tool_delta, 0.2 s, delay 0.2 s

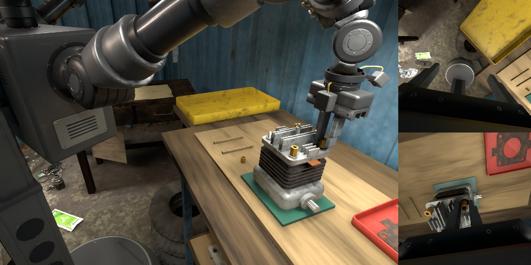R 284 264 452, 0 100 0, 39 0 -92, 19. L -147 195 1023, 0 100 0, 80 0 -61, 110. Camera 1297, 0 48 88, 100 0 0

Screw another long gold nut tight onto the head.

R500500482500500486500 L500500500500500500500
